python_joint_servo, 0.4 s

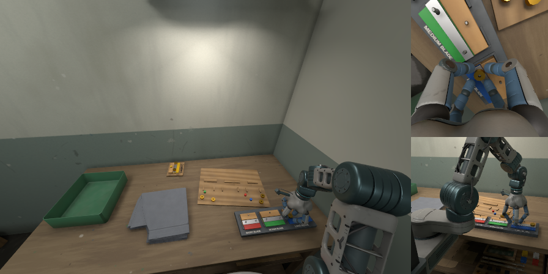R joints 86 -56 22 119 0 39 46, 369 -334 57, 0 0 -100, 24 -97 0, 33, tips 0 -26 158, 26 0 158, 0 26 157, -27 0 157. Torso joints 577. Base. Camera 29 152 772, 85 -10 -52, -12 -99 0
arm.servo_j([1.495, -0.978, 0.388, 2.069, 0.000, 0.685, 0.809])
arm.gripper.move(0.033)
arm.move_thumb(0.000, -0.026, 0.158)
arm.move_index(0.026, 0.000, 0.158)
arm.move_middle(0.000, 0.026, 0.157)
arm.move_ring(-0.027, 0.000, 0.157)
torso.move(0.577)
base.move(0.000, 0.000, 0.000)

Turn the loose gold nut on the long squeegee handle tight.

arm.servo_j([1.489, -0.973, 0.386, 2.073, 0.000, 0.683, 0.844])
arm.gripper.move(0.019)
arm.move_thumb(0.000, -0.017, 0.158)
arm.move_index(0.016, 0.000, 0.158)
arm.move_middle(0.000, 0.019, 0.158)
arm.move_ring(-0.019, 0.000, 0.158)
